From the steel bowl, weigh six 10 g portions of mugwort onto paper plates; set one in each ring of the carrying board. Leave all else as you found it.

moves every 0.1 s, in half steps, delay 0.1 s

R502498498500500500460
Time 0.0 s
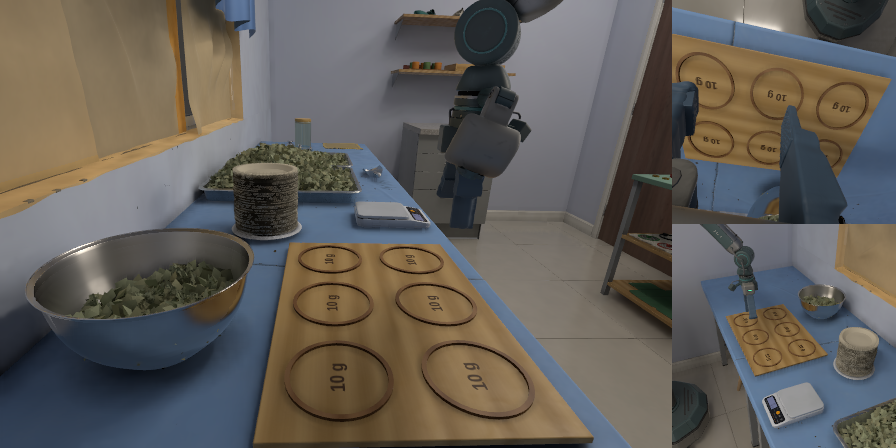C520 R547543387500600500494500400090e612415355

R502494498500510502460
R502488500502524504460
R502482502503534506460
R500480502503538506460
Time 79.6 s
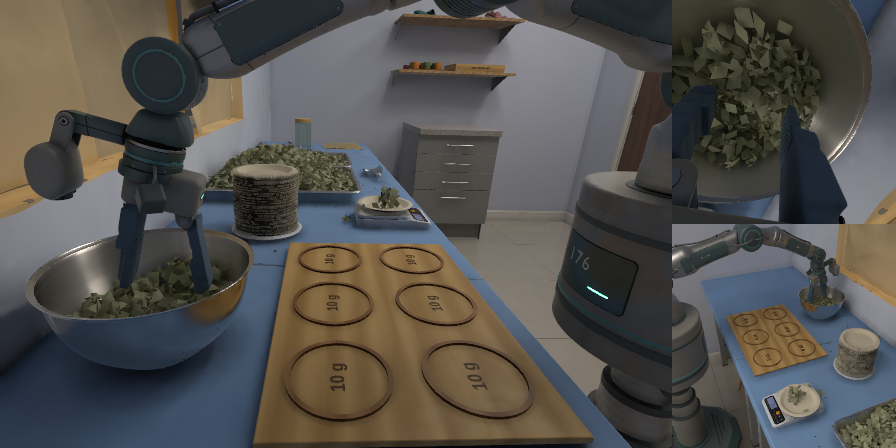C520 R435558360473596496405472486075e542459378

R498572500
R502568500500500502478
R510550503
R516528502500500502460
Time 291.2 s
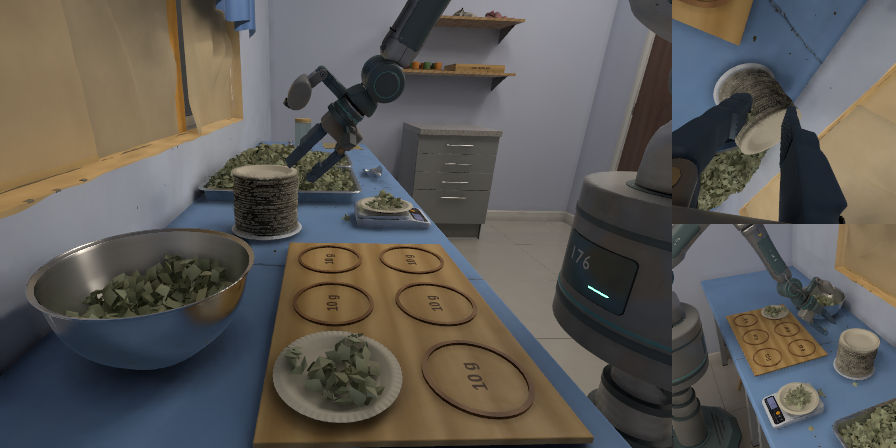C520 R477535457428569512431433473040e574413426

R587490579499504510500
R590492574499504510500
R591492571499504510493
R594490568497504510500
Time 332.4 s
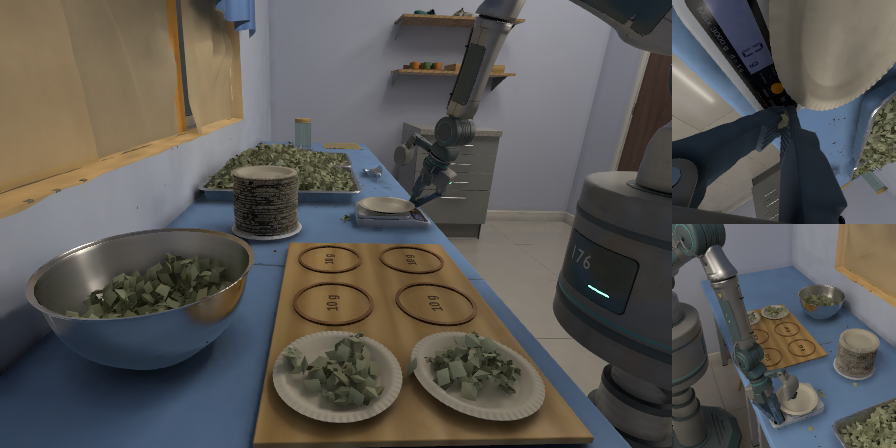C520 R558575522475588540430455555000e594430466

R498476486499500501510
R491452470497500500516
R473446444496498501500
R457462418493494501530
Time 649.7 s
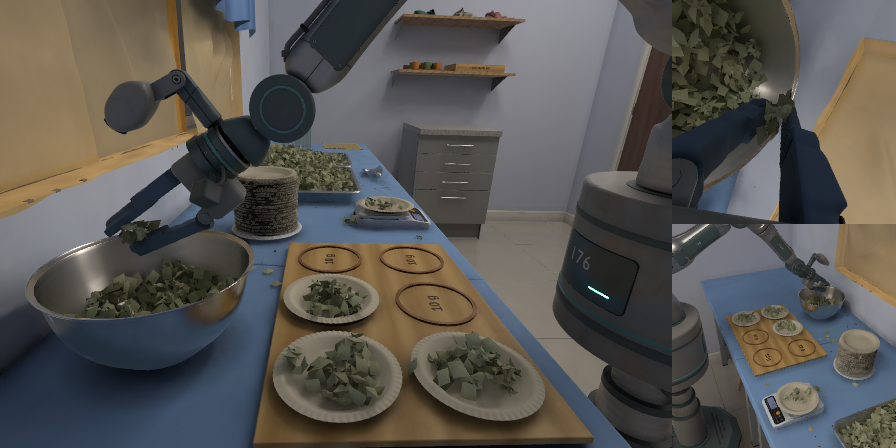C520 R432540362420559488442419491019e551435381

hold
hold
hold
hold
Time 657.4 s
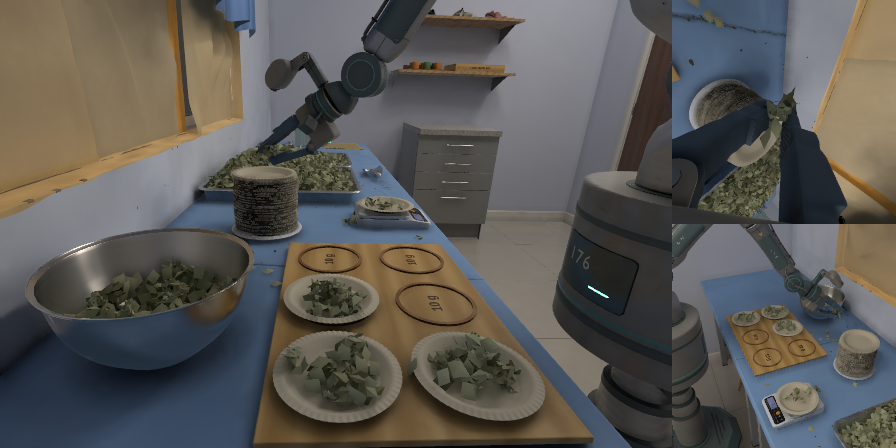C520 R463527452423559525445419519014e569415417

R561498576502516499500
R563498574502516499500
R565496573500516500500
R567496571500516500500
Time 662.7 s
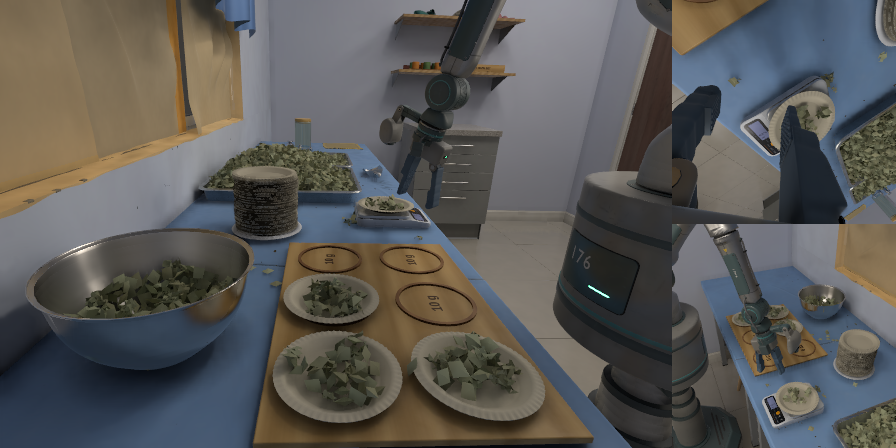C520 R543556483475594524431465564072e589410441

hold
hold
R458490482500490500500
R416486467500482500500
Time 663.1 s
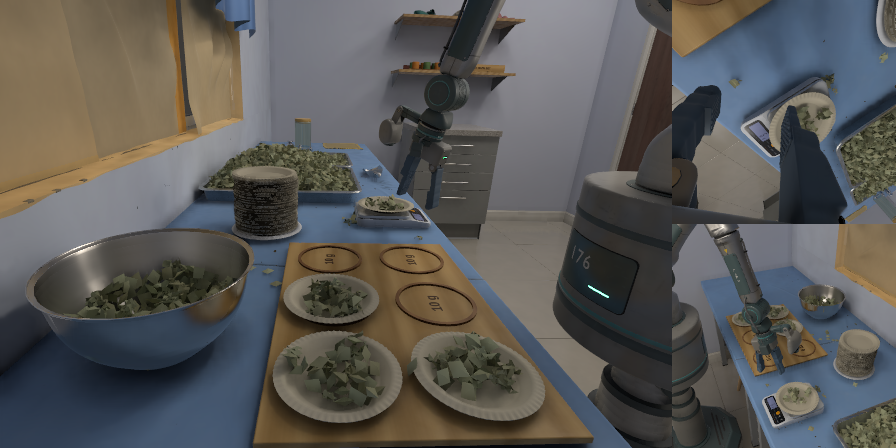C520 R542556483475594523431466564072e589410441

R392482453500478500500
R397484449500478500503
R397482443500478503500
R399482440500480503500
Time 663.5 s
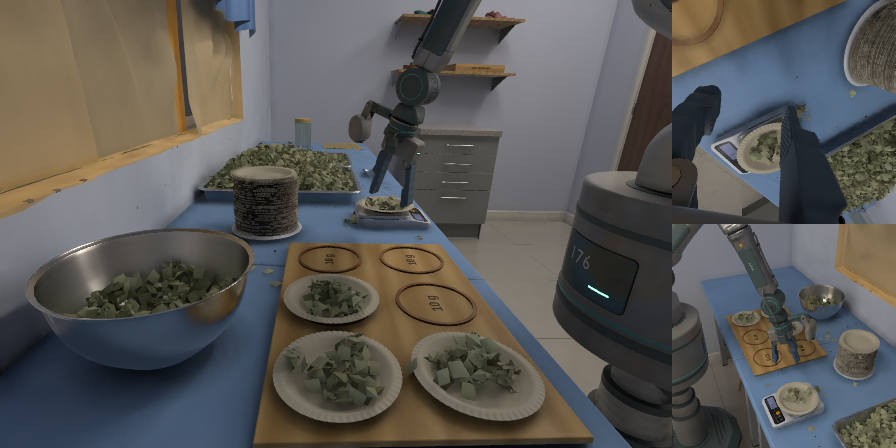C520 R522554474472594519422466553072e582411435

R402484433498480501500
R405484430500480500500
R408484428501480502500
R412482424501480502500
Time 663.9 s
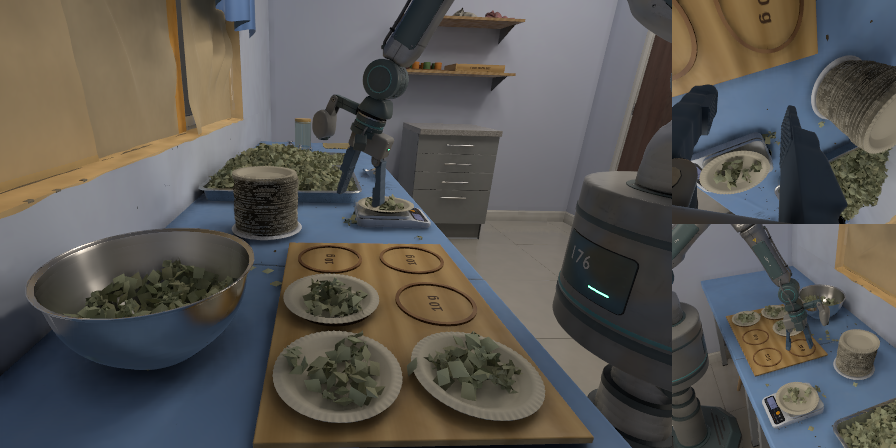C520 R502551461470594515416467542075e574414427

R417484420499480503500
R417484417499480503503
R422484415498480501500
R425484412498480501500
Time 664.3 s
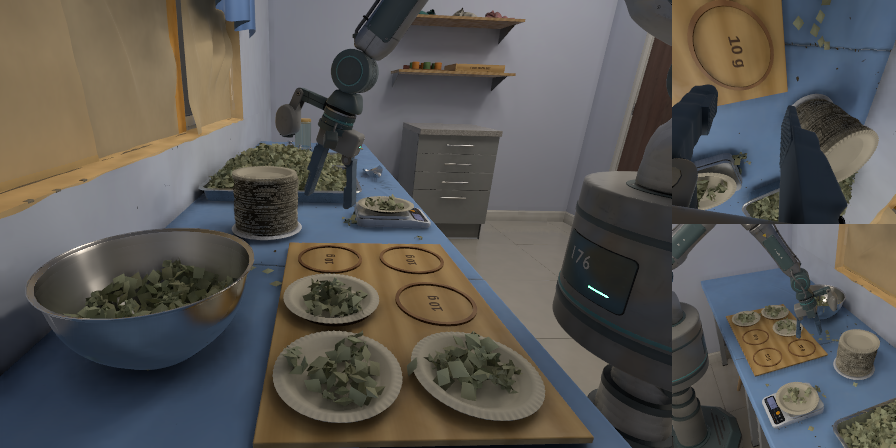C520 R485548446468594511411466530075e568417419

R428484410499482503500
R431486406501482502500
R436486403501482502500
R439484401498482500500
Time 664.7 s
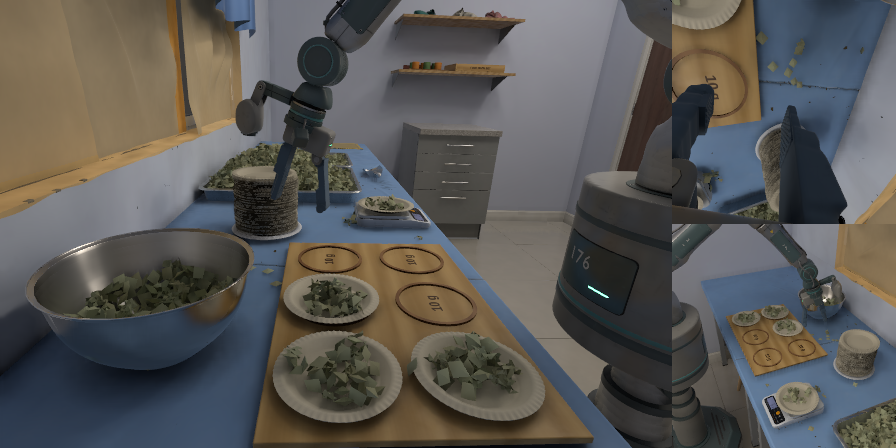C520 R471546427467594507408466519078e562421411

R442486399498482500500
R445486398498482502503
R450486396500482502500
R453484394500484502500
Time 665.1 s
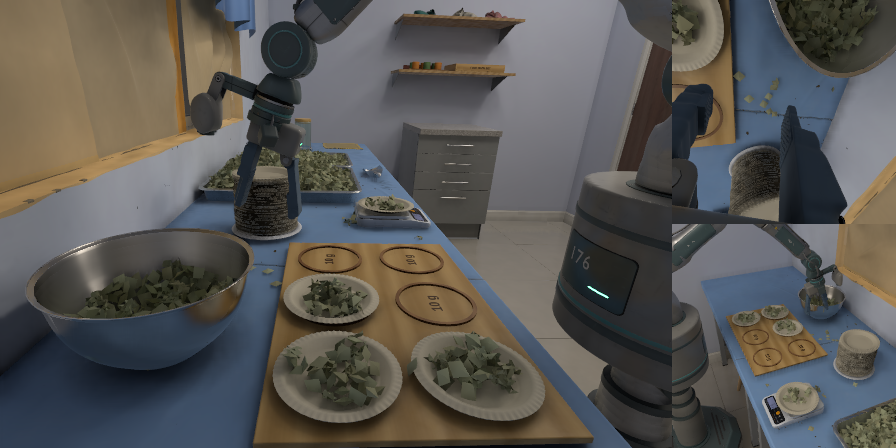C520 R459544407466594503406466507081e557425402

R454484393500484502500
R459486392498482502500
R462486391498482500500
R468488389498484500500
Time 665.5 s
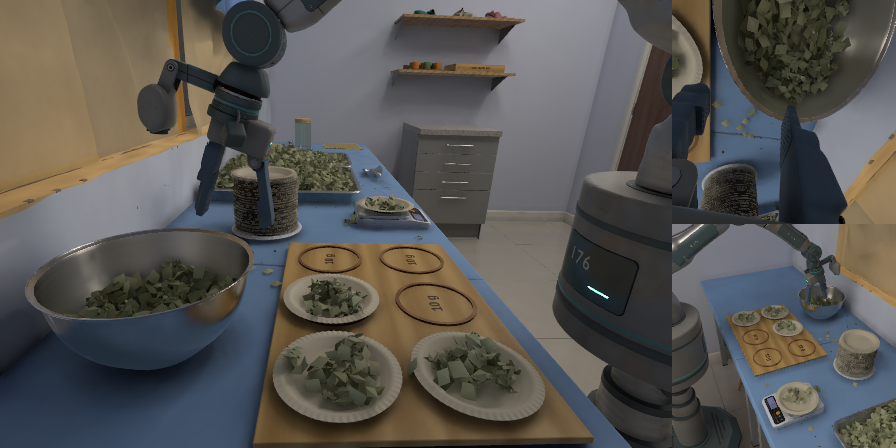C520 R450541386466594499406466496081e554430392

R469488388500484502500
R476492394500484502500
R485492430
hold
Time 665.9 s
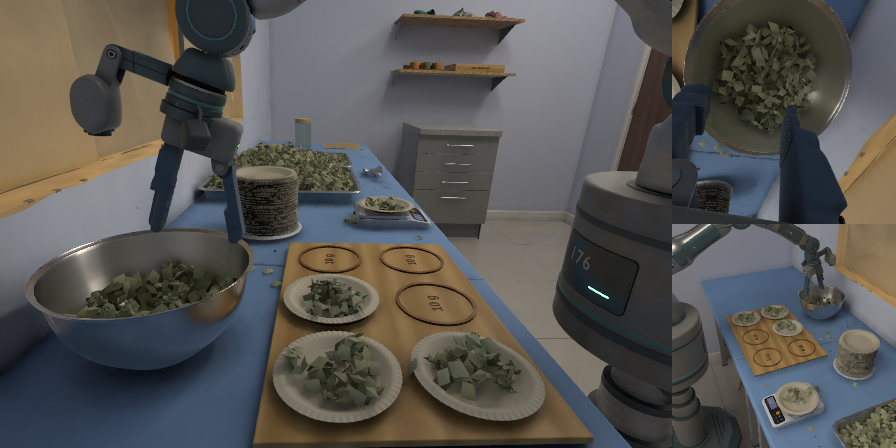C520 R444540364467594496407466486081e551436382

hold
hold
hold
hold
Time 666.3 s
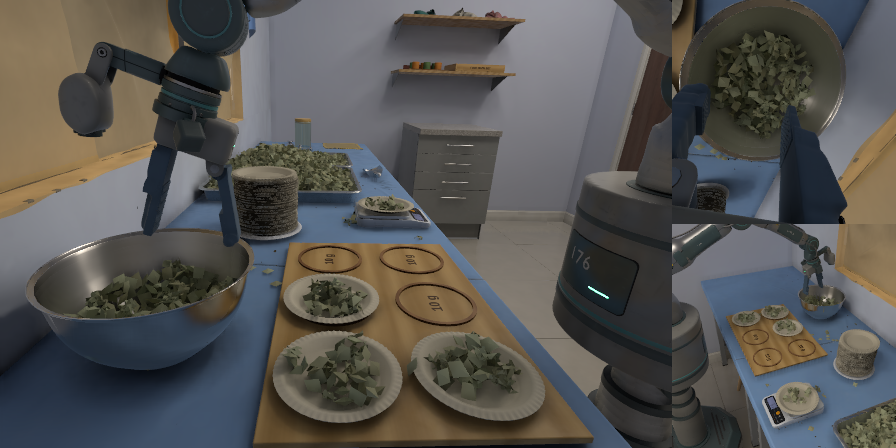C520 R444539363466594495407466486081e550437380

hold
R501498504
hold
hold
R502496500
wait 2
R479508489497488510500
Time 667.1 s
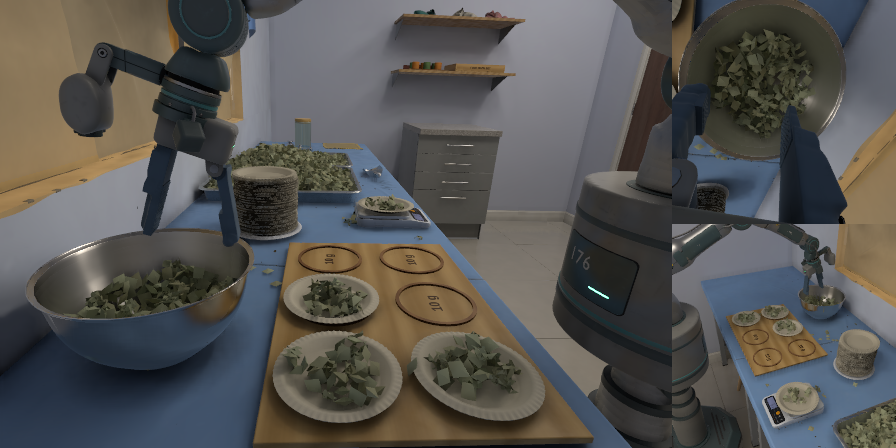C520 R443539363466594495407466486081e550437380

R456518480495478518500
R444526474494472523500
R443522471493470523500
R444522470491470525500
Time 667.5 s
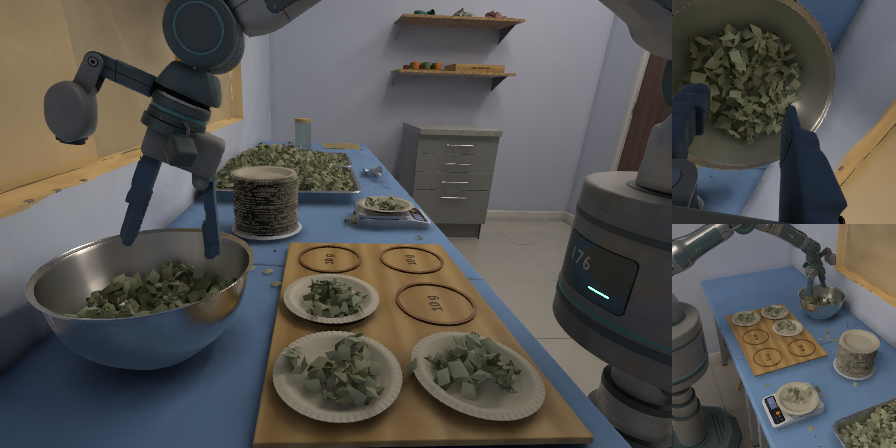C520 R436543360459590488413457476081e548442381

R445526469490472524500
R449540472489474522500
R457552474492476518500
R472564484494484513500
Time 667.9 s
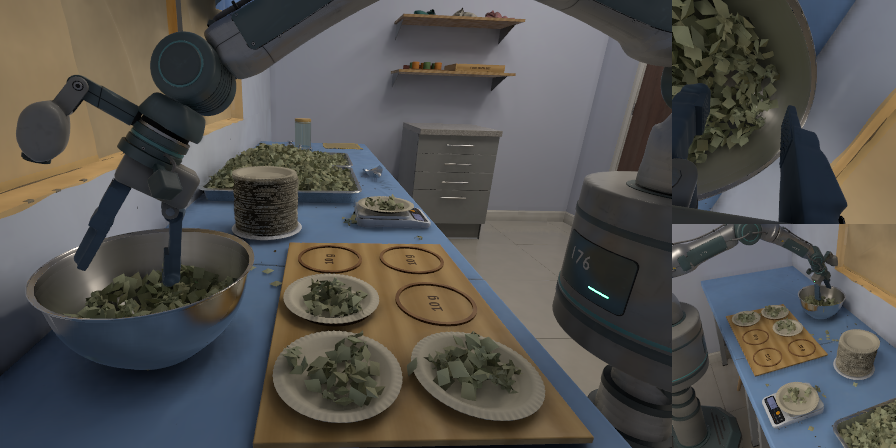C520 R425549354450583475426444463081e543453382

R490568493
R501570498
R503564499498500503484
R503546502
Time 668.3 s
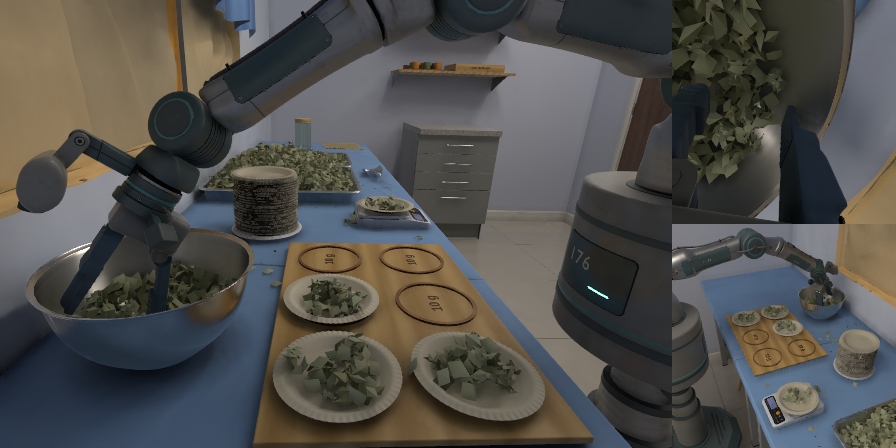C520 R421563352448579469432439460081e539467382

R507524504499500502470
R509510505
R511512504500500500479
R515518506
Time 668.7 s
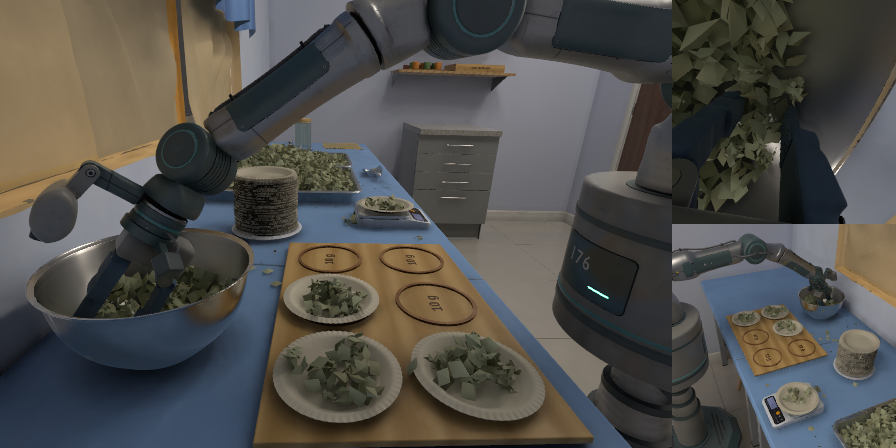C520 R422570352447579469432438460049e539471383

R520520509500500500480
R521518512
R517516510
R512508507
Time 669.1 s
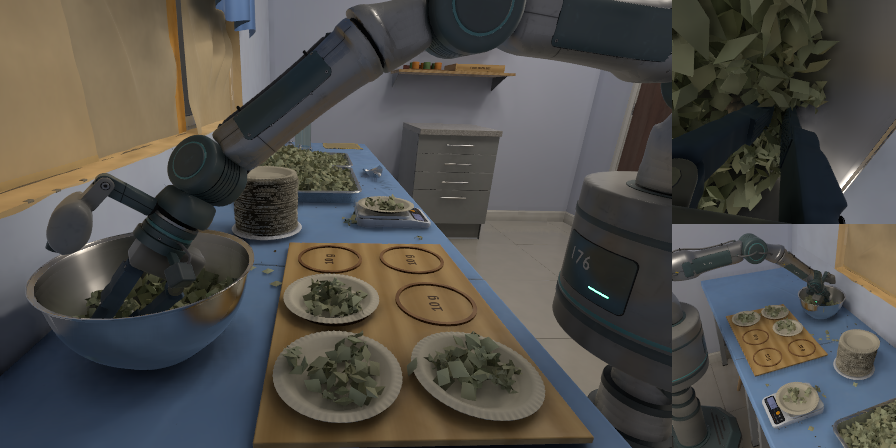C520 R425574354447579469432438460015e539471383

R508502502
hold
R503492499
R504468500
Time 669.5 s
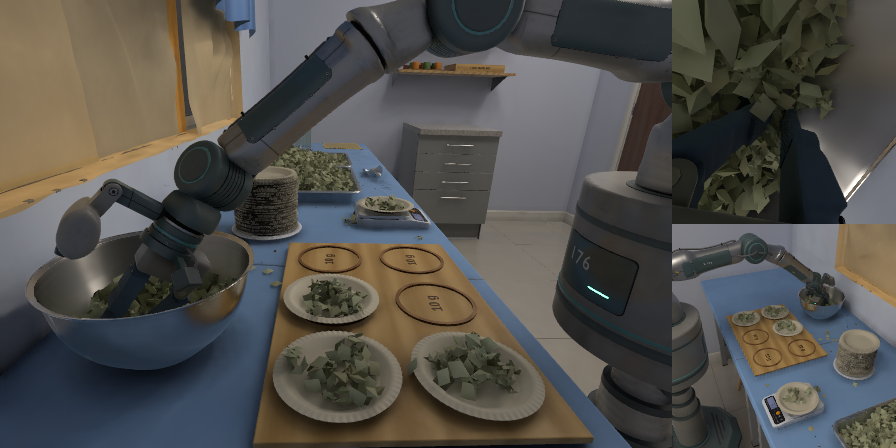C520 R426575354447579469432438460015e539471384

R503442502
R503422502
R505424503500502500500
R508434510505514503500
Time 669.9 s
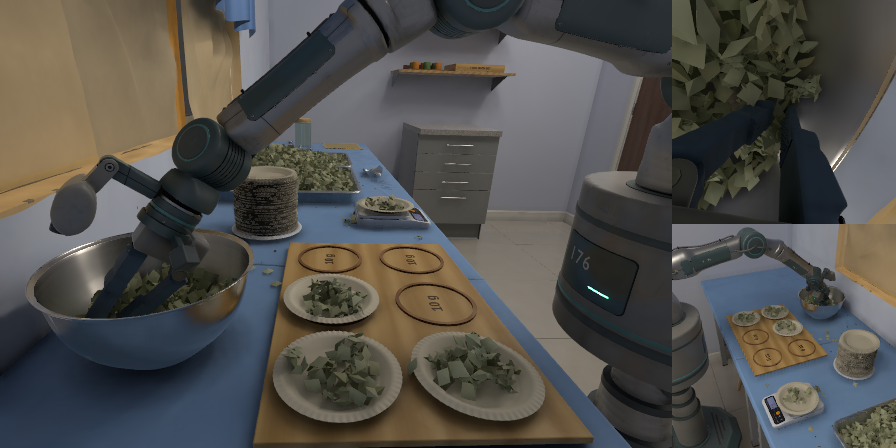C520 R426566354447579469432438460015e540463384

R513444517509528508500
R516446520509534514500
R518444522505534518500
R517444522500530522500
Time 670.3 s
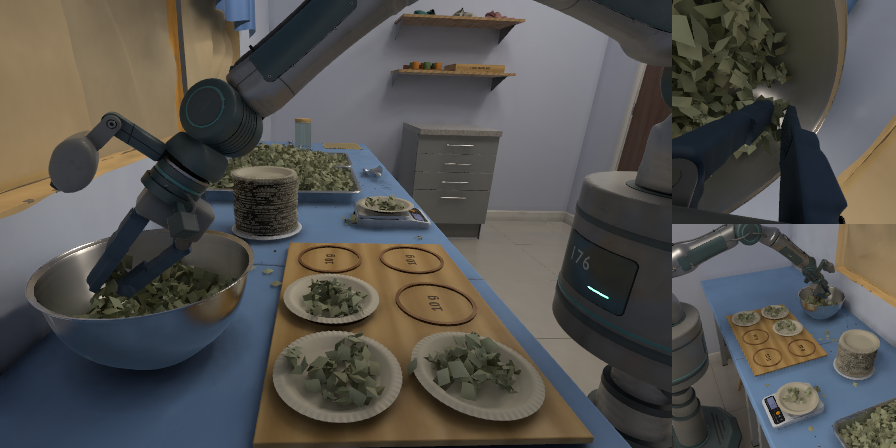C520 R427554357439577480430436468015e544450381

R519444519492526525500
R521446522485520525500
R520450521480514524500
R512466514485508518500
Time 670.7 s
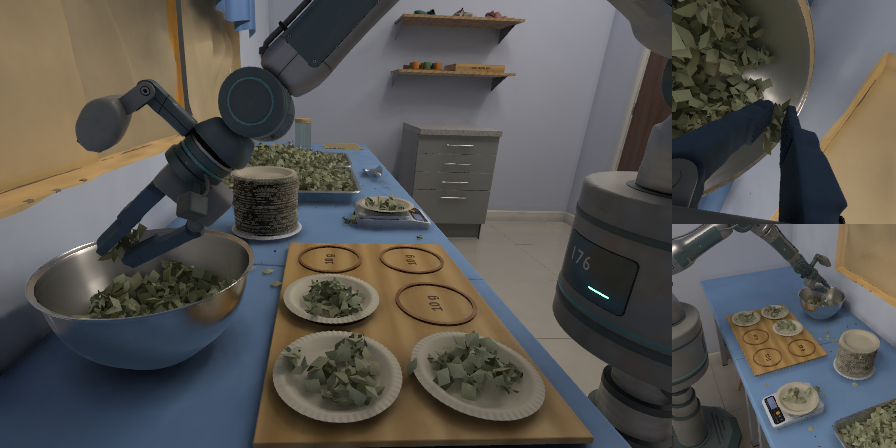C520 R430543360425565490437424484015e550438379

hold
hold
R502498500
hold
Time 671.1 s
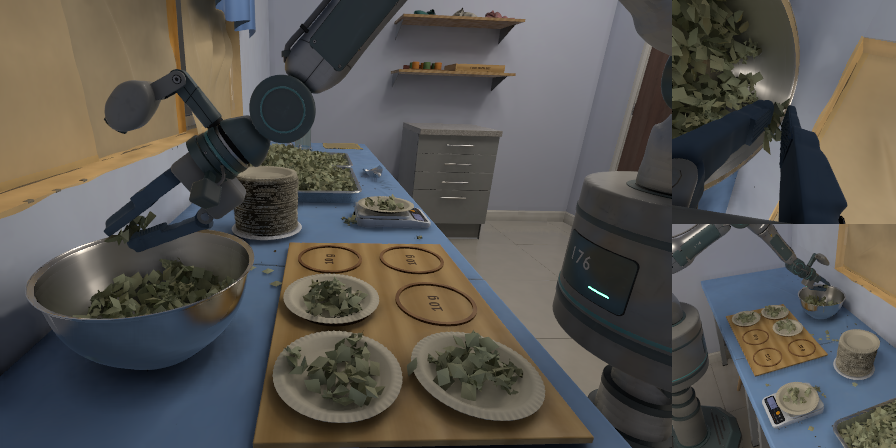C520 R432539362420559488442419491015e551435381

hold
hold
hold
hold
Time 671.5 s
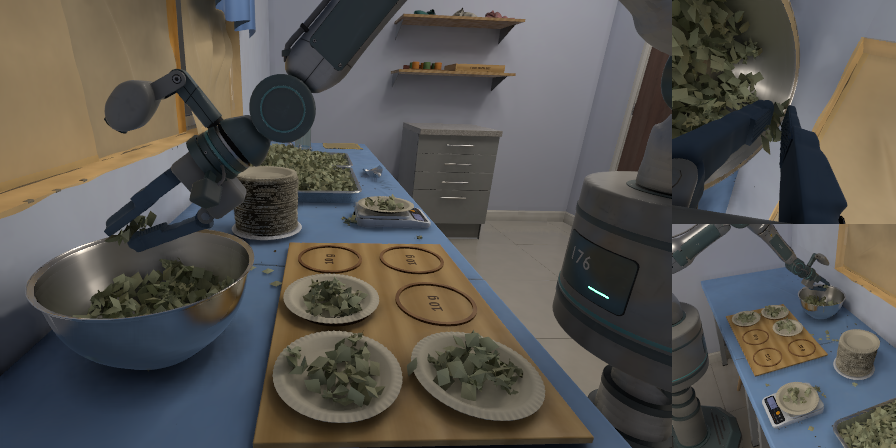C520 R432539362420559488442419491015e551435381

hold
hold
hold
hold
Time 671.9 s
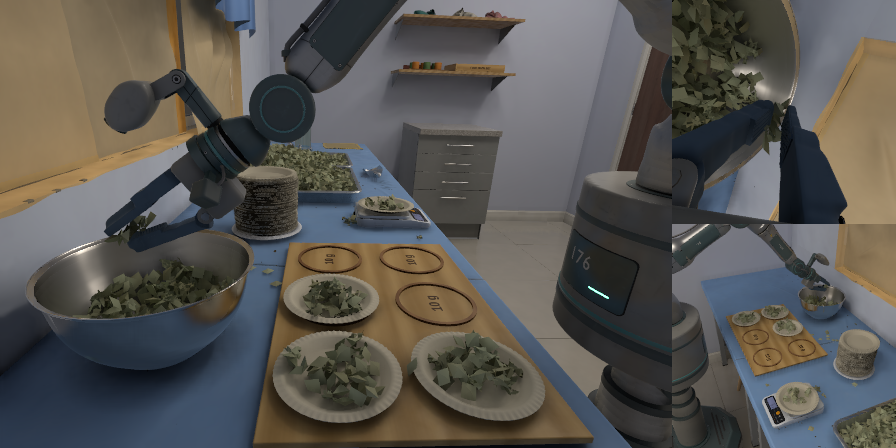C520 R432539362420559488442419491015e551435381

hold
hold
hold
hold
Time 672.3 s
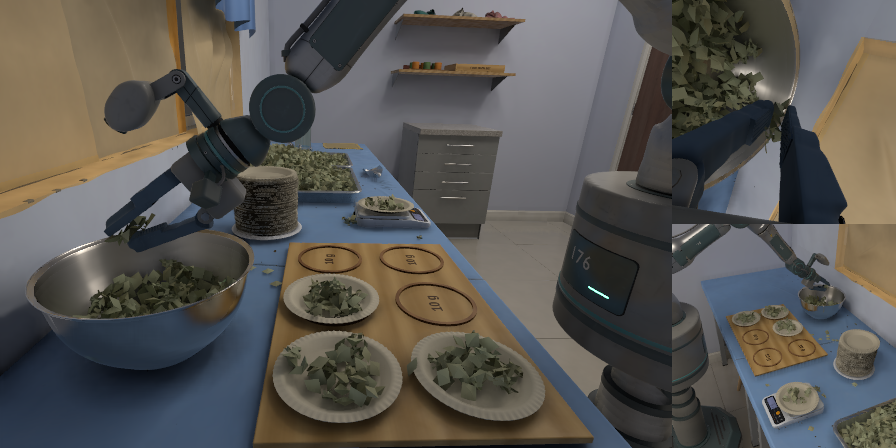C520 R432539362420559488442419491015e551435381

hold
hold
hold
hold
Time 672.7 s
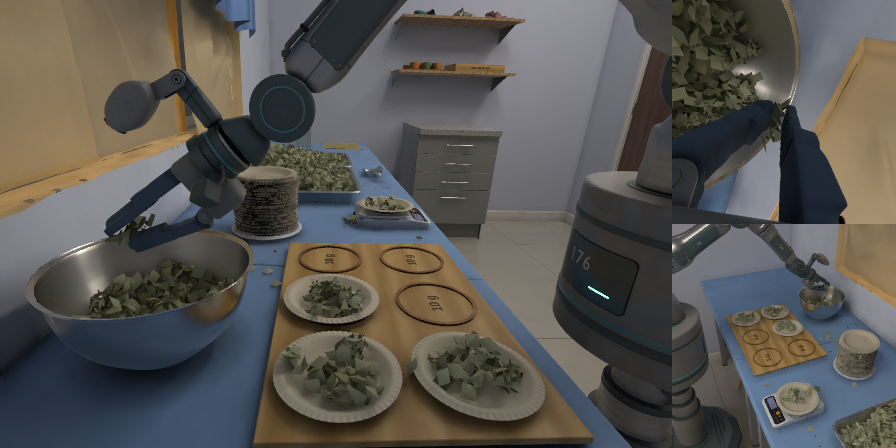C520 R432539362420559488442419491015e551435381

hold
hold
hold
hold
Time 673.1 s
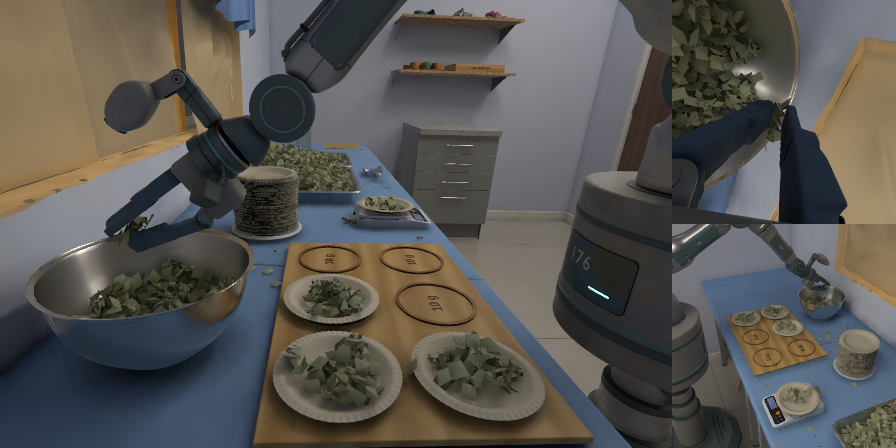C520 R432539362420559488442419491015e551435381

hold
hold
hold
hold
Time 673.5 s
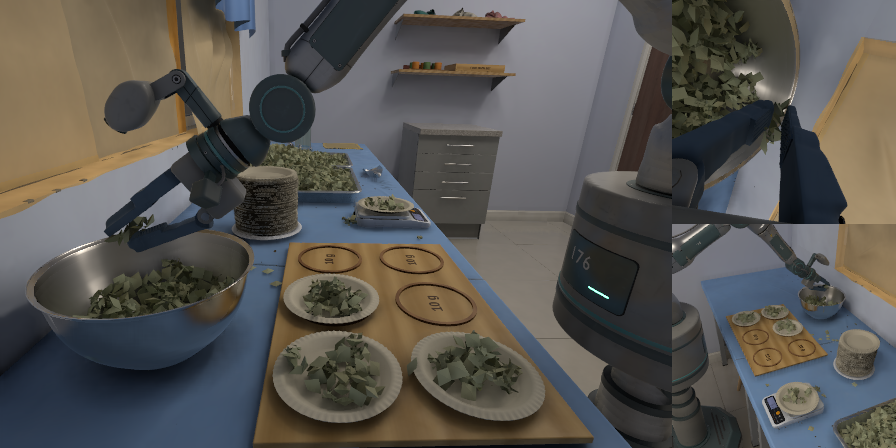C520 R432539362420559488442419491015e551435381

hold
hold
hold
hold
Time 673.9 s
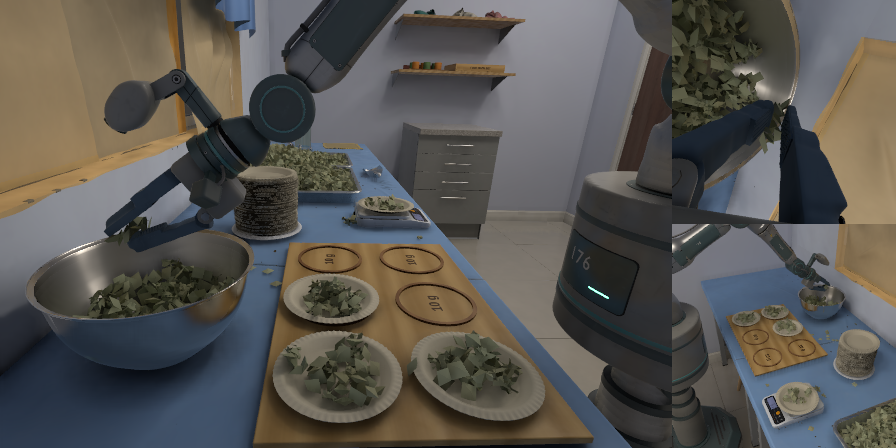C520 R432539362420559488442419491015e551435381

hold
hold
hold
hold
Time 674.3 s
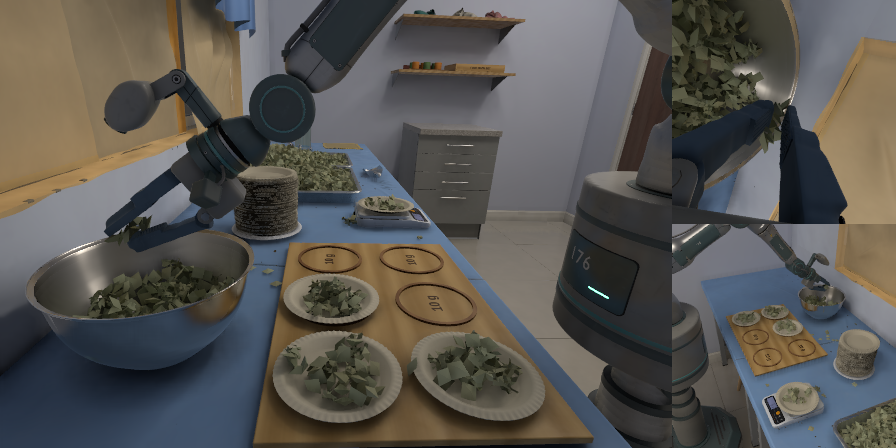C520 R432539362420559488442419491015e551435381

hold
hold
hold
hold
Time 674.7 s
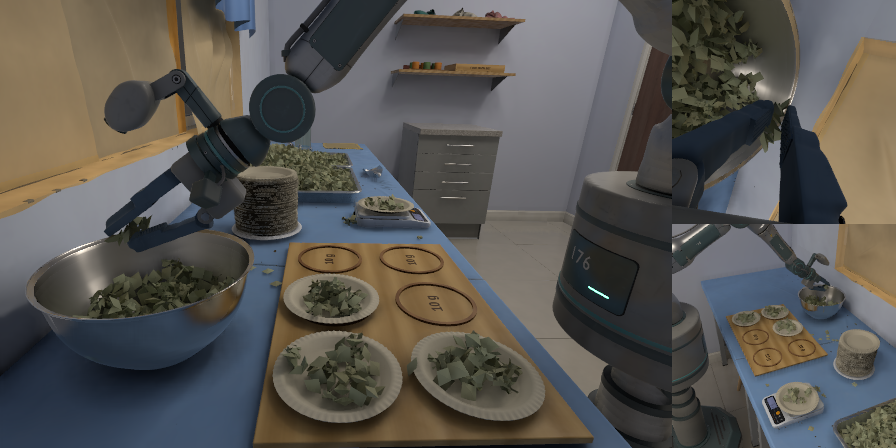C520 R432539362420559488442419491015e551435381

hold
hold
hold
hold
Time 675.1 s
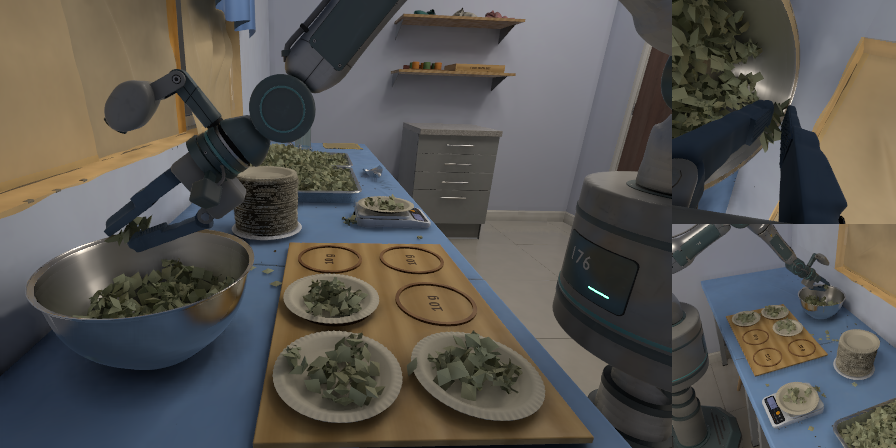C520 R432539362420559488442419491015e551435381

hold
hold
hold
hold
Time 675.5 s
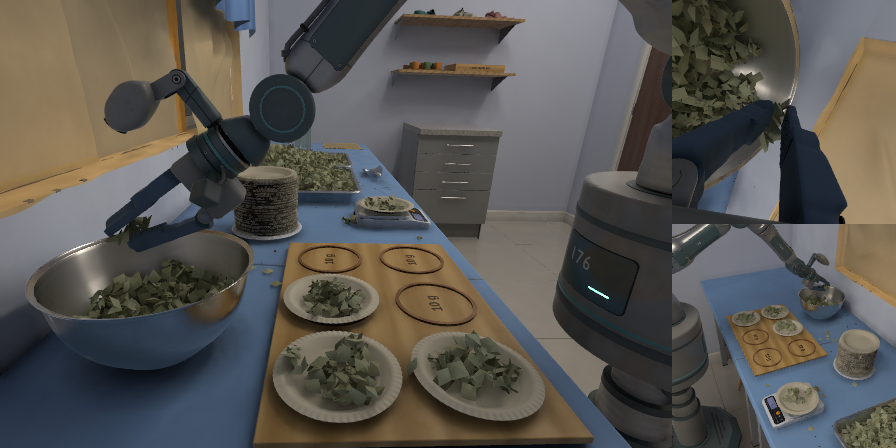C520 R432539362420559488442419491015e551435381

hold
hold
hold
hold
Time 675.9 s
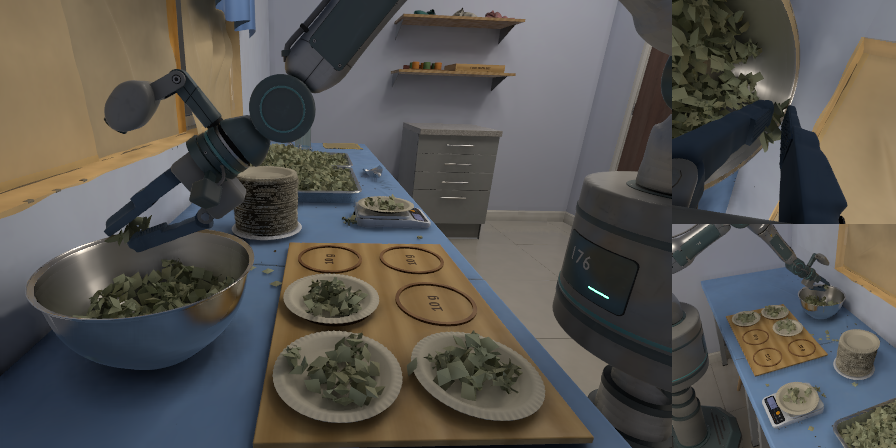C520 R432539362420559488442419491015e551435381

hold
hold
hold
R519518464498500500496
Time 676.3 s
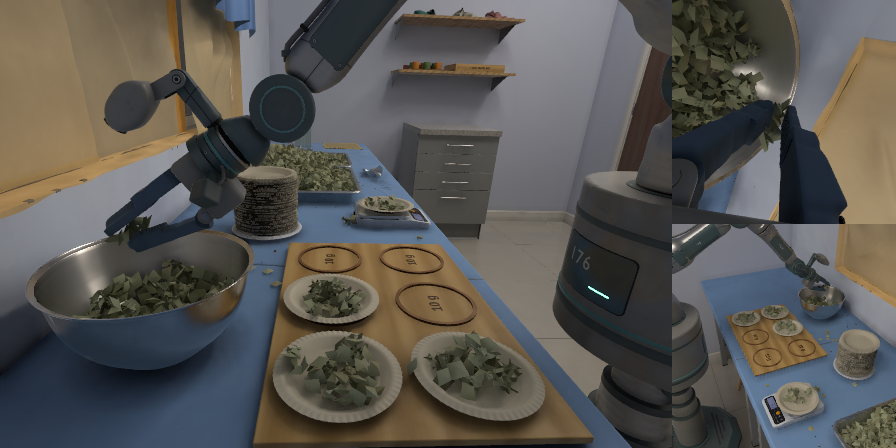C520 R432539362420559488442419491015e551435381

R532536448
R520534515500500500500
R496510594
R496498544
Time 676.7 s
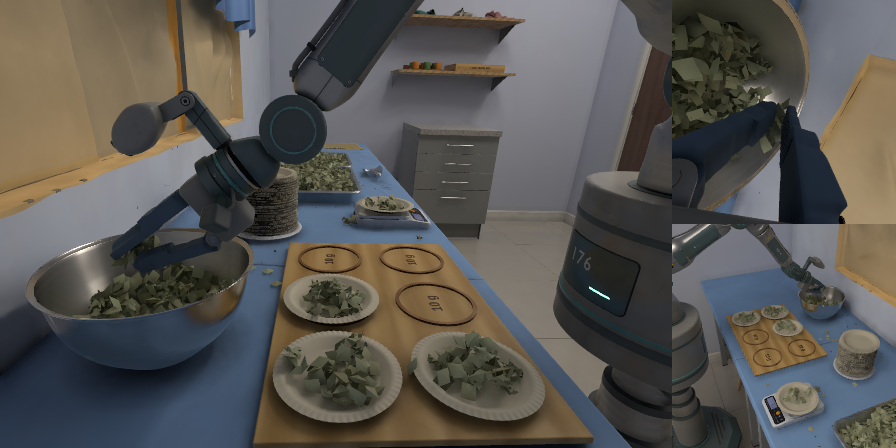C520 R435545361420559488442419491011e551437378

R511496437
R508496459
R490492567
R481476576
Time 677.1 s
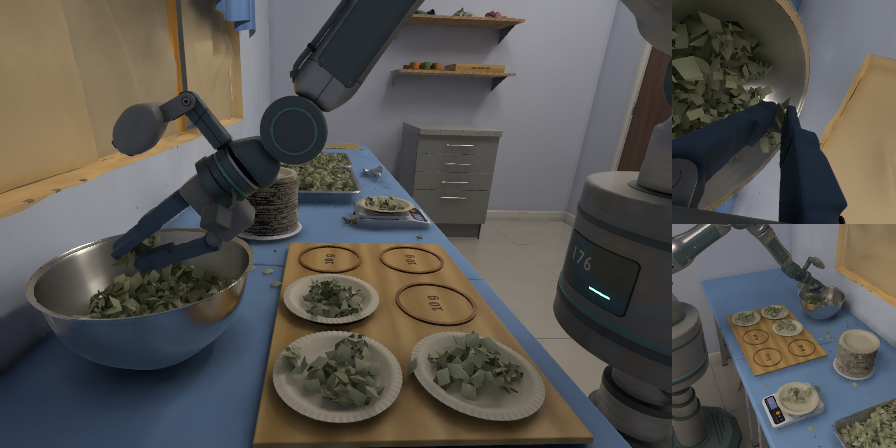C520 R435545360420559488442419491011e551437378

R483460490
R494464441
R499480467
hold
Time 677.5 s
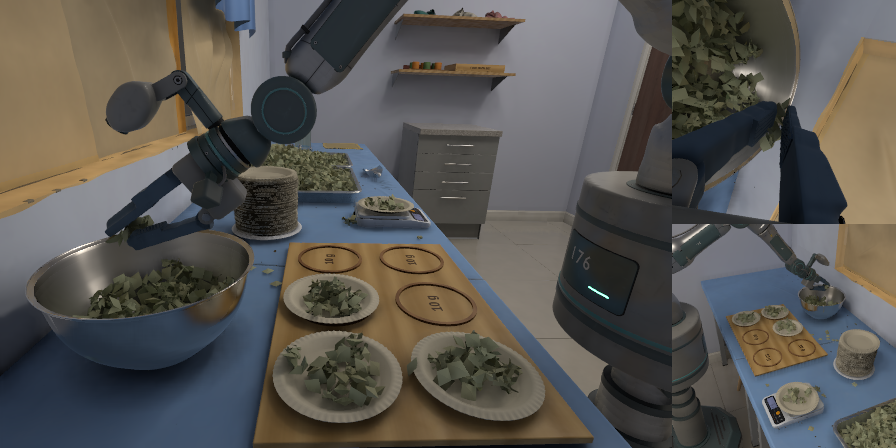C520 R432539361420559488442419491011e551435381

hold
R502498500
hold
hold
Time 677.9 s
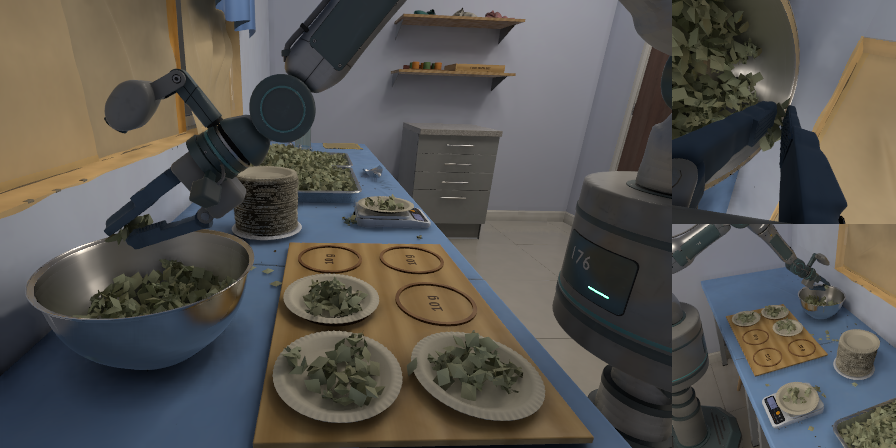C520 R432539362420559488442419491011e551435381

hold
hold
hold
hold
hold
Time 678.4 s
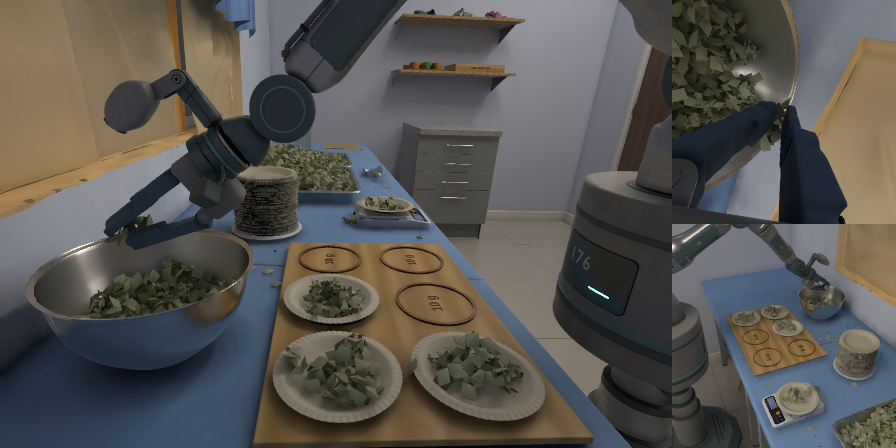C520 R432539362420559488442419491011e551435381

hold
hold
hold
hold
hold
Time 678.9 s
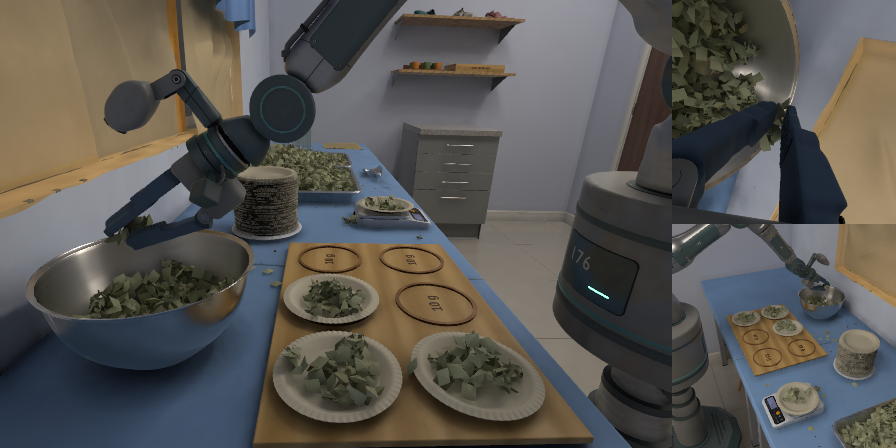C520 R432539362420559488442419491011e551435381

hold
hold
hold
hold
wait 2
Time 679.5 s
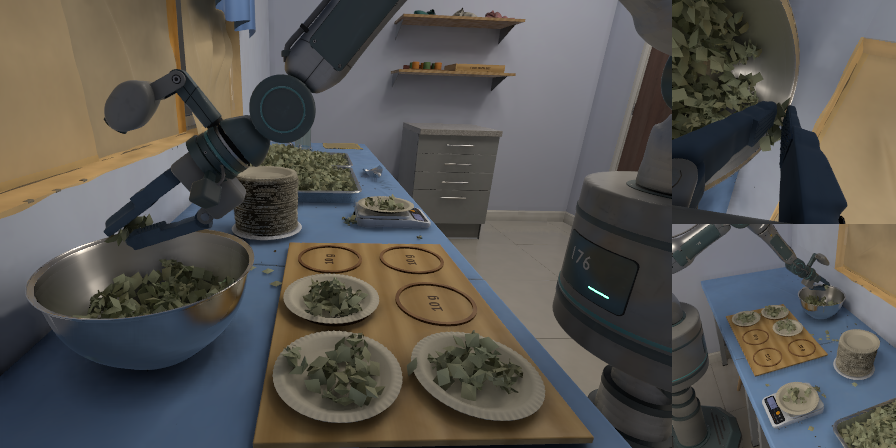C520 R432539362420559488442419491011e551435381

hold
hold
hold
hold
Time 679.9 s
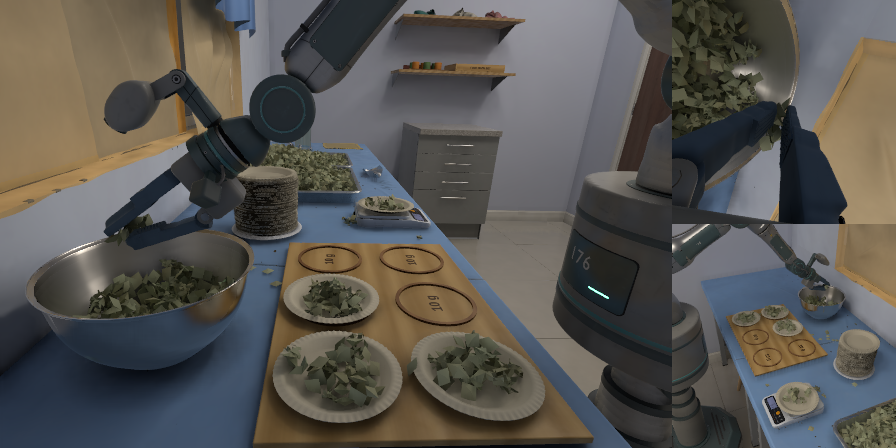C520 R432539362420559488442419491011e551435381

hold
hold
hold
hold
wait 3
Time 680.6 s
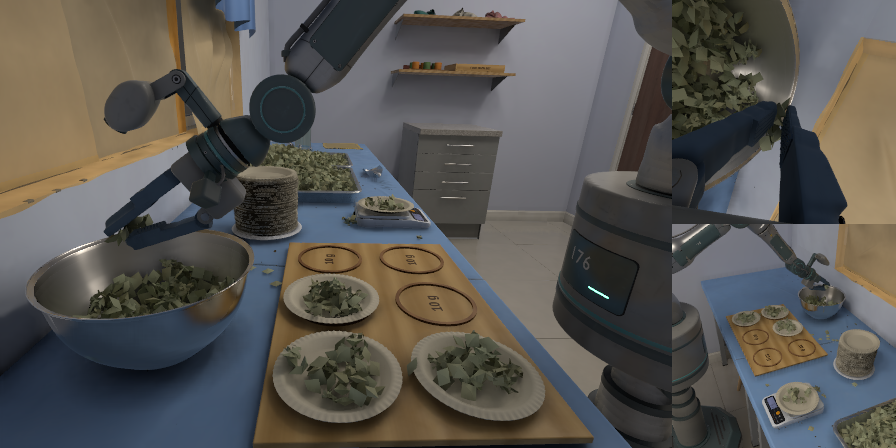C520 R432539362420559488442419491011e551435381

hold
hold
hold
hold
hold
